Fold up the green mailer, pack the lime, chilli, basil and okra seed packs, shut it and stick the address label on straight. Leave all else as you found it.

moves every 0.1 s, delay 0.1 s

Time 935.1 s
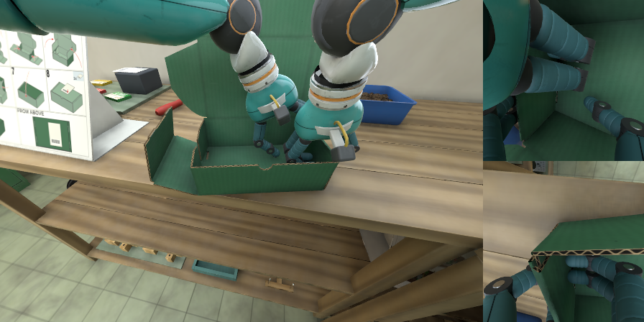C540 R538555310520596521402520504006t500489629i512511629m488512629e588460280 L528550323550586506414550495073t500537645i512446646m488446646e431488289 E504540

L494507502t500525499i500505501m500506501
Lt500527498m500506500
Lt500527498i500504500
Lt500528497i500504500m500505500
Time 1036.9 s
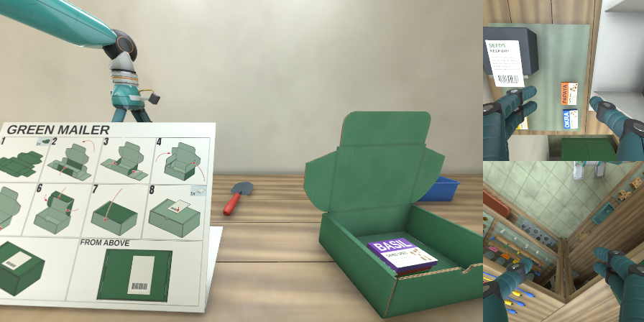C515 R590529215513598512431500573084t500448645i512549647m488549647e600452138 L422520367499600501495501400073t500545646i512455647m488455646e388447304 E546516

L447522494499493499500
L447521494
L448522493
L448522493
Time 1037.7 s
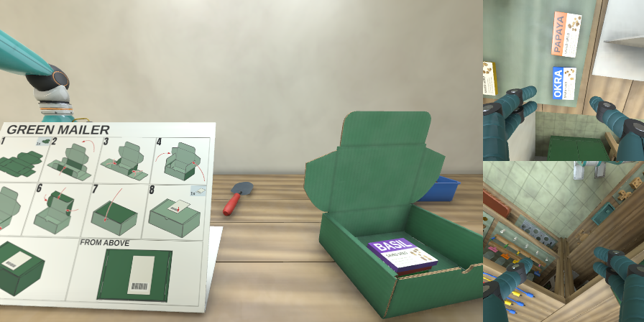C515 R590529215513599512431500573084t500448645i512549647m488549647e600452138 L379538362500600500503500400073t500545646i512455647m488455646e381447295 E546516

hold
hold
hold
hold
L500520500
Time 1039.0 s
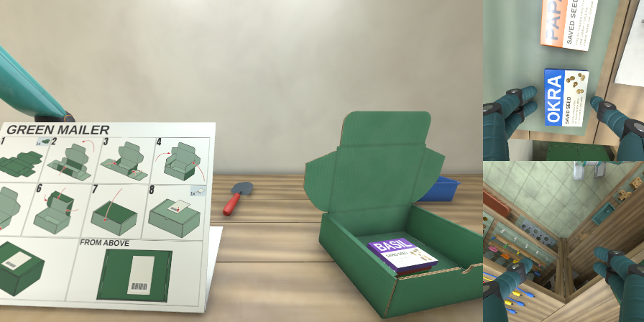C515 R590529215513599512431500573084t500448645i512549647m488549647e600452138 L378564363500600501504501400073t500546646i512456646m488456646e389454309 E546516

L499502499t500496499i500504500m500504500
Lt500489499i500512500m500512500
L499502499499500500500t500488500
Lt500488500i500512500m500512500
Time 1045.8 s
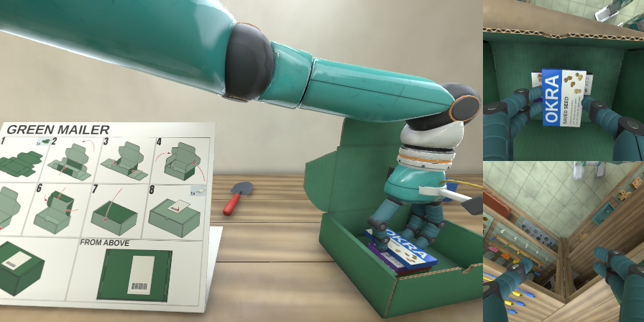C515 R590529215513599512431500573084t500449645i512550647m488550647e600452138 L575557312500600500401500485050t500533645i512465646m488466646e501485313 E546516

Rt500497502i500504501m500504501
Rt500489502i500512501m500512501
Rt500481501i500515501m500519500
Rt500482499i500516500m500519499
Rt500489499i500513499m500513499
Rt500493499i500510499m500507499
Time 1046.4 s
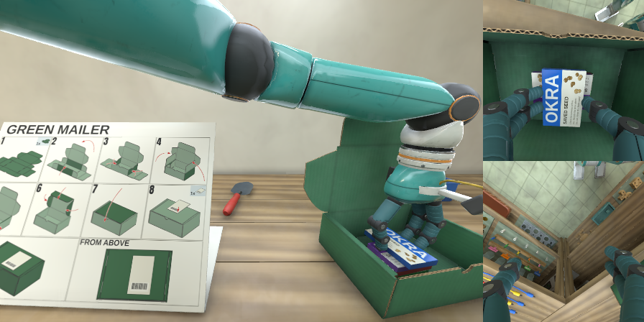C515 R590529215513599512431500573122t500430646i512567648m488569647e600452138 L575557312500600500401500485050t500533645i512465646m488466646e501485313 E546516

Rt500496499i500505499
hold
R500500501500499500500t500504500i500496500m500496500 Lt500484496i500513497m500515497
R501498504500494500500t500512500i500488500m500488500 L500501500t500475492i500520495m500522495
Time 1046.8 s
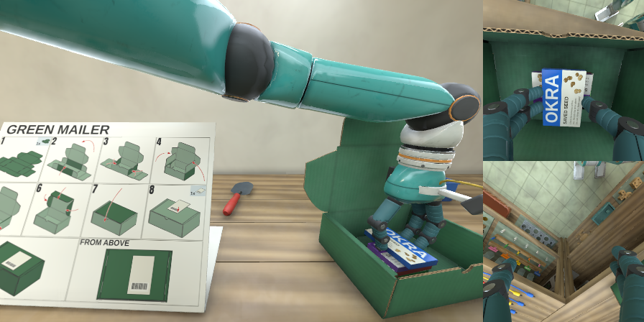C515 R590529215513599512431500573126t500425645i512574647m488574647e600452138 L575557312500600500401500485050t500533645i512465646m488466646e501485313 E546516

R502496508499488501500t500512500i500488500m500488500 L500502500t500479494i500516496m500518496
R502495511499485501500t500510500i500489500m500489500 L500502500t500493499i500505500m500506500
R502496511499485501500t500507500i500489500m500489500 L499498500t500501500i500498500m500499500
R502496511499485501500t500506500i500489500m500489500 L497480499t500502500i500497500m500497500
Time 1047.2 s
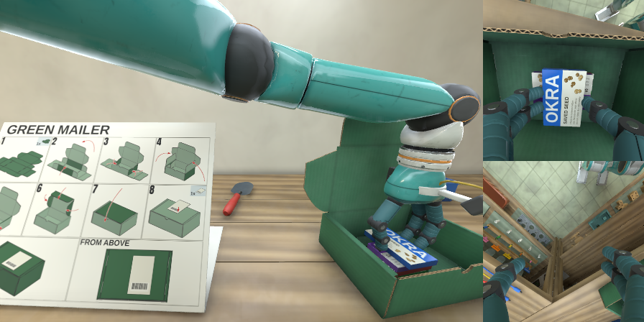C515 R590527219509599513420500560105t500438646i512560647m488560647e601452140 L575557312501600500401501485050t500534645i512466646m488466646e501485313 E546516

R502495511499485501500t500506500i500489500m500489500 L495460499t500503500i500496500m500496500
R502494511500485501500t500506500i500489500m500489500 L489454499500505500500t500504500i500496500m500496500e487471513
R501496510500485501500t500507500i500489500m500489500 L482462497498511500500t500509500i500494500m500493500
R501496511499485501500t500508500i500489500m500488500 L477470496497515500500t500507500i500496500m500496500
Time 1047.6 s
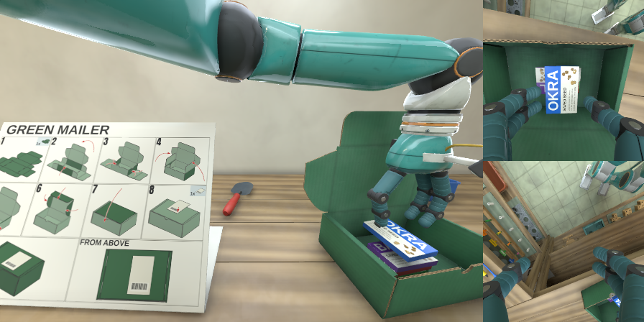C515 R591525223505599513408499540084t500445646i512547647m488547647e602452143 L571542312501600500401501490058t500537645i512461646m488462647e497477317 E546516

R502496511499485501500t500509500i500488500m500488500 L474475496497517500500t500495500i500505500m500505500
R502495511499485501500t500509500i500488500m500488500 L472477496497518499500t500488500i500512500m500512500
R502495510499485500500t500509500i500488500m500488500 L472478495497518499500t500488500i500512500m500512500
R502495511500485500500t500508500i500488500m500488500e502497511 L471479494497518500500t500488500i500512500m500512500
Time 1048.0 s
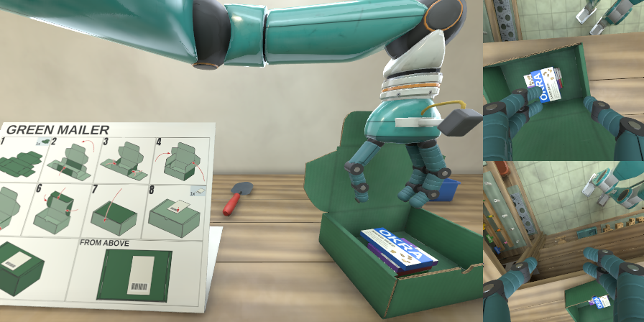C515 R592524228501599512402498519061t500456646i512533647m488533647e603452147 L560531310502600496401503515051t500534646i512466646m488466647e486471325 E546516

R502495511500485501500t500511500i500494500m500494500 L472479495497518500500t500499500i500501500m500501500
R502496511499485501500t500512500i500494500m500494500 L472479495497518499500t500492498i500506499m500506499
R502496511499485501500t500512500 L472479495497518499500t500497500i500503500m500503500
R502495511499485501500t500503499i500498499m500498499 L471479495497518500500t500495500i500505500m500505500e475488507
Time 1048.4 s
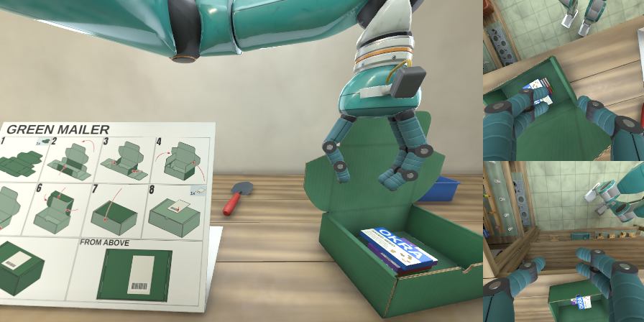C515 R592521233497599511400497496040t500468646i512524647m488524647e605451152 L548522307502600492409505541036t500526645i512473646m488473646e475467330 E546516

R502495511499485501500t500508498i500492498m500493498 L473480495497520500500i500504501m500504501
R502495511499485501500t500505500i500499500m500499500 L484487497498529498500t500495499i500504499m500505499
R502496511499485501500t500508498i500495499m500496499 L495496499499540496500t500484495i500512497m500512497
R502496511500485500500t500515495i500491497m500490497 L500501500500545495500t500500501i500501500m500501500
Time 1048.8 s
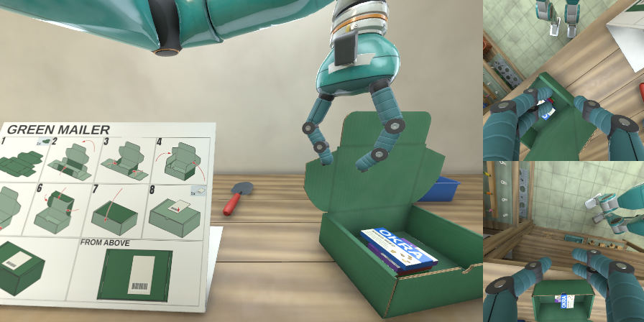C515 R593519237493599508404496473027t500476645i512520646m488520646e606452158 L539515306501599489431509572026t500522645i512478646m488478646e466464332 E546516

R502496510500485500500t500501500i500502500m500502500 L501500500500547495500t500504501e501503500
R502495511499486501500t500497502m500504501 L500500500500546495500
R502495511499486501500i500507502 L500500500500546495500t500504501
R501496511499485501500 L500501500500547495500
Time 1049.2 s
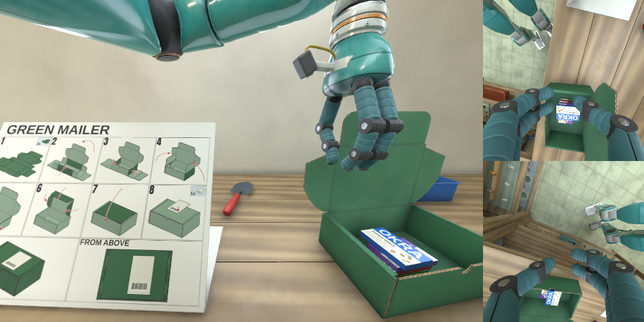C515 R594517242491599505412494453024t500479645i512520646m488520646e607453164 L539515306501599488494512599026t500522645i512479646m488479647e466466333 E546516

R502496511499485501500e500498514 L501500500500547494500
R502495511500485501500 L500500500500547494500
R501496510500486501500 L500500500500543495500e501502500
R501498506499491500500 L500500500500528497500
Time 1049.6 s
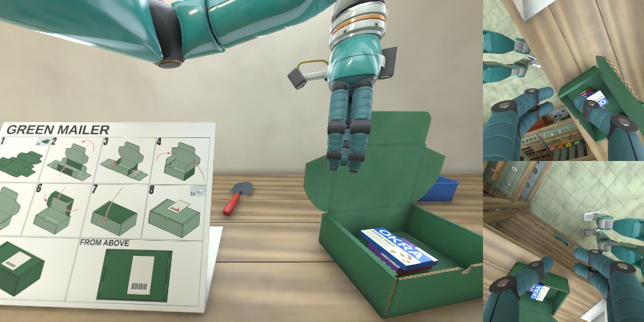C515 R595516246488599502425493434027t500477646i512522646m488521646e607453170 L539515306501599488559509580027t500523646i512478646m488478647e467468333 E546516

hold
hold
R500500500
hold
B500498502
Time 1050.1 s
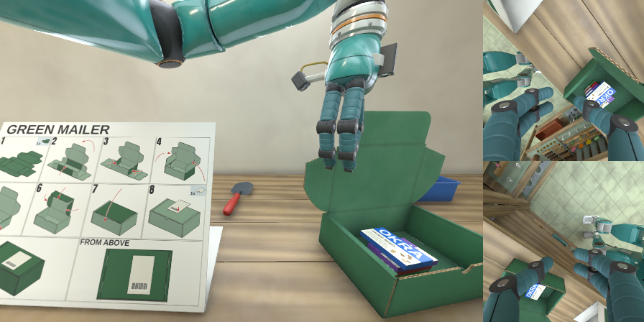C515 R595515247489599500428492431027t500477646i512522646m488521646e607453173 L539515306501599488571508570027t500523646i512478646m488478647e467468333 E546516

B501496505
B502492509
B502489514
B502486518
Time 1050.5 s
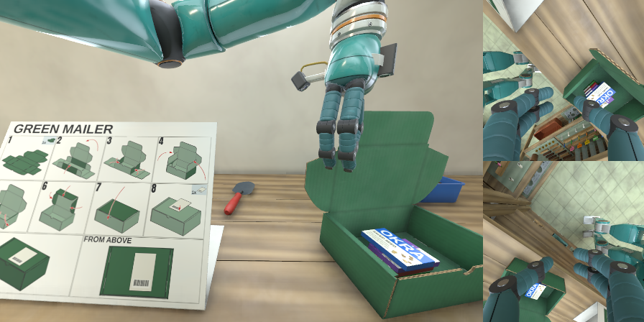C515 R595515247489599500428492431027t500477646i512522646m488521646e606453172 L539515306501599488571508570027t500523646i512478646m488478647e467468333 E546516

B503484521
B504481524
B505478528
B505475531
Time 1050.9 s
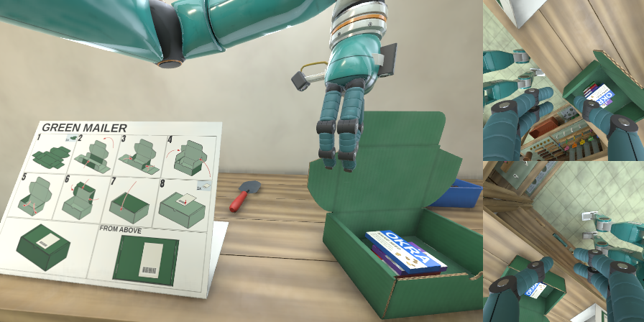C515 R595515247489599500428492431027t500477646i512522646m488521646e606453172 L539515306501599488571508570027t500523646i512478646m488478647e467468334 E546516

B506473533
B506471537
B507469539
B507467542
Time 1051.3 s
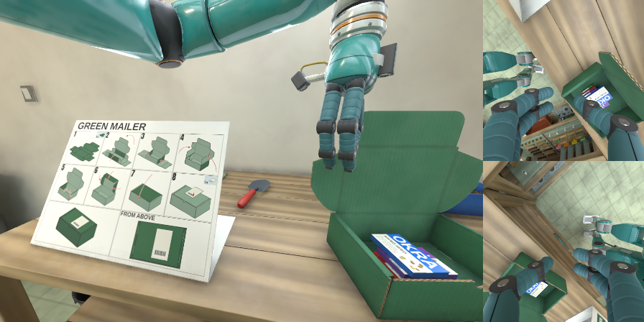C515 R595515247489599500428492431027t500477646i512522646m488521646e605453172 L539515306501599488571508570027t500523646i512478646m488478647e467468334 E546516

B507465544
B508464545
B509462547
B509462549
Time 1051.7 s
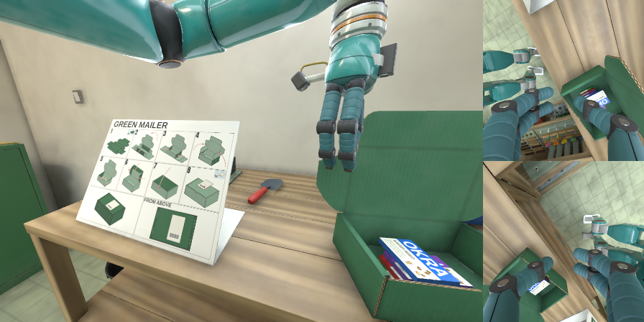C515 R595515247489599500428492431027t500477646i512522646m488521646e607453173 L539515306501599488571508570027t500523646i512478646m488478647e467468333 E546516

B508462549
B508461549
B509461549
B509460550
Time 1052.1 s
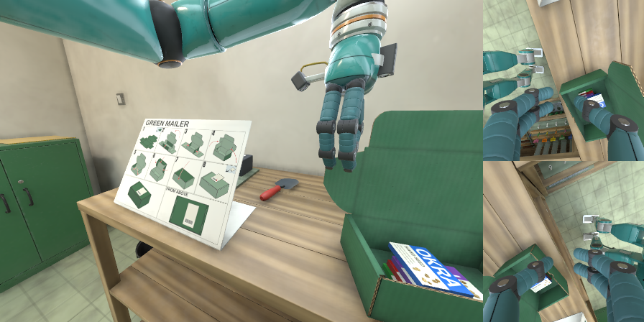C515 R595515247489599500428492431027t500477646i512522646m488521646e605453172 L539515306501599488571508570027t500523646i512478646m488478647e468468334 E546516

B509461549
B509461549
B508463547
B508464546
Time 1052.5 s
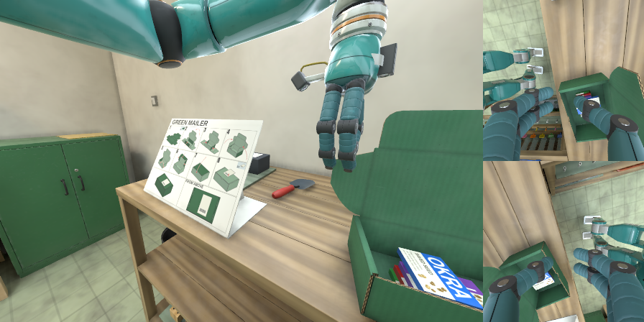C515 R595515247489599500428492431027t500477646i512522646m488521646e604453172 L539515306501599488571508570027t500523646i512478646m488478647e467468334 E546516

B508465545
B508466543
B507467541
B506469539
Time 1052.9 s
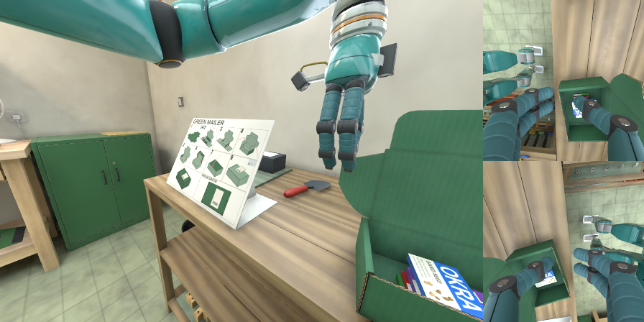C515 R595515247489599500428492431027t500477646i512522646m488521646e605453172 L539515306501599488571508570027t500523646i512478646m488478647e467468334 E546516

B506472535
B506474533
B505477530
B504479527
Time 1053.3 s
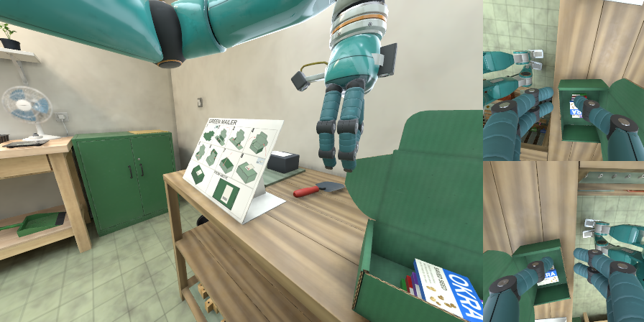C515 R595515247489599500428492431027t500477646i512522646m488521646e605453172 L539515306501599488571508570027t500523646i512478646m488478647e467468334 E546516

B503482523
B503484519
B502487515
B502491512
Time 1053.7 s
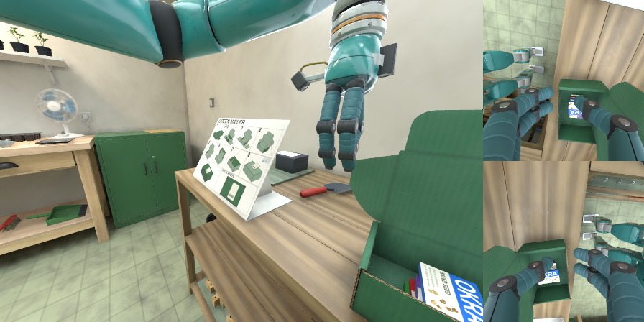C515 R595515247489599500428492431027t500477646i512522646m488521646e606453173 L539515306501599488571508570027t500523646i512478646m488478647e467468333 E546516

B501494508
B501497504
hold
hold
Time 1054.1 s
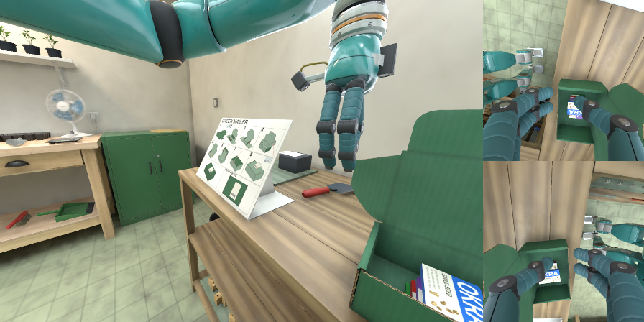C515 R595515247489599500428492431027t500477646i512522646m488521646e607453173 L539515306501599488571508570027t500523646i512478646m488478647e467468333 E546516

hold
E491503
E470509
E438517
